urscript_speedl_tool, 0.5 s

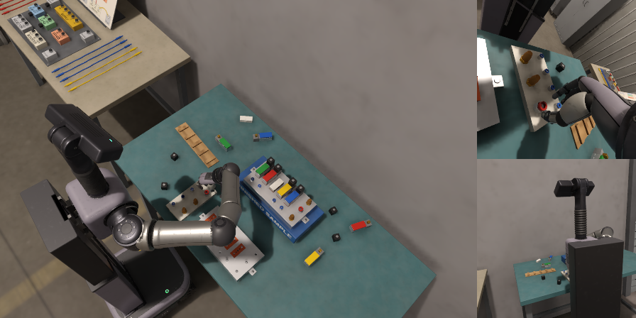R -83 1407 690, 0 100 0, -96 0 27, 18, tips 13 18 104, 13 61 106, 6 36 63, -8 34 56. Base. Camera 2323, 3 86 51, 100 -4 0

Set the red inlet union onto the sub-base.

speedl(in_tool([0.001, -0.001, 0.050, 0.01, -0.02, 0.05]), a=5)
rq_move(199)
set_thumb([0.000, 0.000, 0.000])
set_index([0.000, 0.000, 0.000])
set_middle([0.000, 0.000, 0.000])
set_ring([0.000, 0.000, 0.000])
set_base([0.000, 0.000, 0.000])
